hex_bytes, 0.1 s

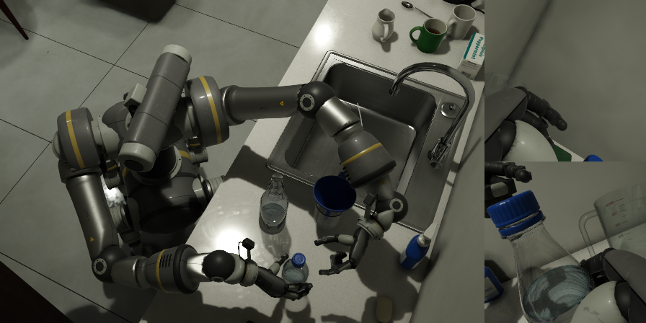R 133 1209 408, 73 47 49, 56 0 -83, 81, tips 13 -7 104, 17 86 105, 4 87 105, -10 87 102, -23 85 87. L 179 1089 402, -96 28 -6, -7 0 100, 37, tips 13 -5 104, 13 -74 106, 5 -37 62, -9 -34 56, -18 -33 50. Camera 2229, 0 86 51, 100 0 0

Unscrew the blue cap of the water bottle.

7FF807839800800800000800800800800800800800800800800800800800800800800800800800800800887800800800800800800800800800800800800800800800
